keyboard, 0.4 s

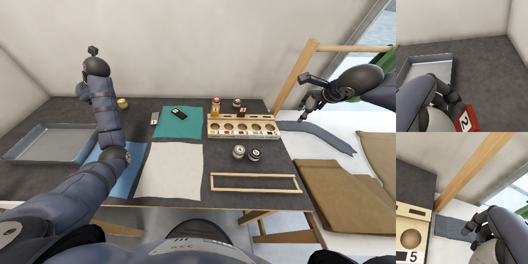R 412 358 399, -1 100 0, 43 0 90, 38, tips 15 10 124, 15 83 126, 6 44 74, -10 40 66, -22 39 60. L -465 366 519, -13 88 46, 96 0 27, 23, tips 16 -19 124, 16 -70 125, 6 -45 65, -10 -42 58, -22 -41 52. Base. Head 5 50. Camera 1391, 0 77 64, 100 0 0

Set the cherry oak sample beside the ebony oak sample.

R> x1 L> d77 r6 s4 i7 e1 j2 x15 thumb 0 -6 -2 index 1 6 -2 middle 0 0 -1 ring -1 -1 -2 little 0 -1 -1
